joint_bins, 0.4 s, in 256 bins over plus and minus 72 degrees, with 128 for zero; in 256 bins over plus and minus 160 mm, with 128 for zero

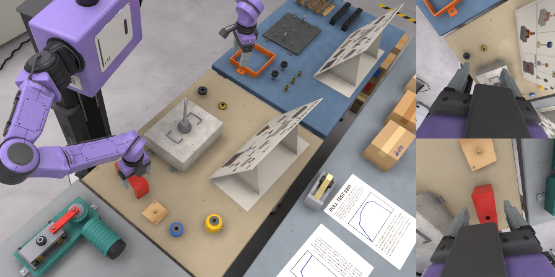R joints 104 72 41 133 -92 -73 111, 327 -265 77, 0 0 -100, -43 -90 0, 80. L joints 132 53 47 108 84 91 -124, 484 260 282, 0 0 -100, 64 -77 0, 70. Torso joints 834. Base. Camera 716 -770 1237, -16 54 -82, 91 40 8

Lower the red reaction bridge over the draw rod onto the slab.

122 122 127 122 122 136 129 216 128 128 128 128 128 128 128 191 128 128 128 128
